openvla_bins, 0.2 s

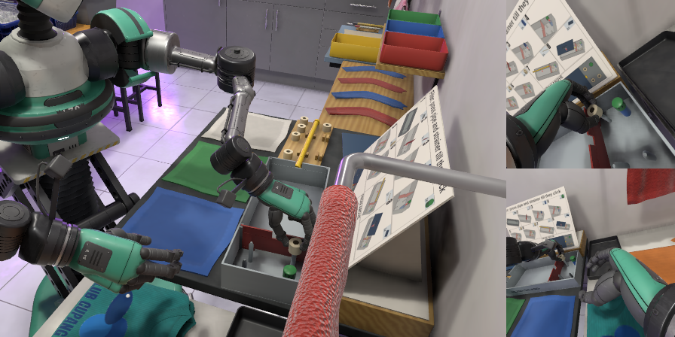R -153 132 648, 40 15 90, 83 35 -43, 50, tips 15 14 125, 24 79 126, 6 79 125, -10 40 66, -21 39 60. L 85 148 803, 16 84 52, -95 -1 31, 20, tips 15 -29 124, 24 -64 125, 6 -64 125, -11 -43 56, -22 -42 51. Base. Camera 664, 4 -82 -57

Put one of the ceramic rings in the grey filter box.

128 128 128 128 128 128 134 128 128 128 128 128 128 128 128 128 128 128 128 128 128 128 128 131 130 128 128 128 13 128 128 128 128 128 128 128 128 128 128 128 128 128 128 128 128 128 128
